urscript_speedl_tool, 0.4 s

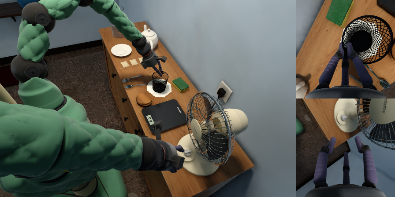R 117 613 241, 48 83 29, 66 -56 50, 56. L 108 766 822, 54 83 -9, -10 -4 -99, 9. Camera 846, 3 78 63, 100 -4 0

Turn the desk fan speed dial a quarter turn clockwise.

speedl(in_tool([-0.046, -0.037, 0.131, -0.32, -0.16, -0.28]), a=5) # right
rq_move(115) # right
speedl(in_tool([0.003, 0.000, -0.007, 0.00, 0.00, 0.00]), a=5) # left
rq_move(123) # left
